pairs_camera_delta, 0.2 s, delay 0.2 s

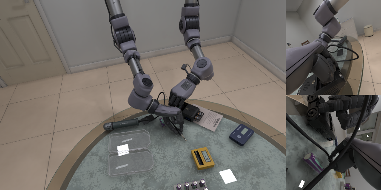R 153 149 789, 39 92 6, 92 -39 -6, 3, tips 12 33 124, 21 56 126, 5 45 63, -12 43 56, -28 40 51. L 133 42 874, -30 76 58, 67 -27 70, 0, tips 21 -44 80, 20 -46 124, 5 -43 75, -11 -40 66, -27 -38 60. Base. Camera 676, -9 -73 -68

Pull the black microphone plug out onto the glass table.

R: position x=+0 y=+0 z=+1 grip=+4 thumb thumb_x=+0 thumb_y=-3 thumb_z=+0 index index_x=+0 index_y=+3 index_z=+0 middle middle_x=+0 middle_y=+0 middle_z=+0 ring ring_x=+0 ring_y=+0 ring_z=+0 little little_x=+0 little_y=+0 little_z=+0 | L: position x=+0 y=+1 z=+4 rotation rx=+0.2 ry=+0.2 rz=-0.2 thumb thumb_x=+0 thumb_y=-1 thumb_z=+0 index index_x=+0 index_y=+0 index_z=+0 middle middle_x=+0 middle_y=+0 middle_z=+0 ring ring_x=+0 ring_y=+0 ring_z=+0 little little_x=+0 little_y=+0 little_z=+1 | base forward=+0 left=+0 turn_left=+0.0
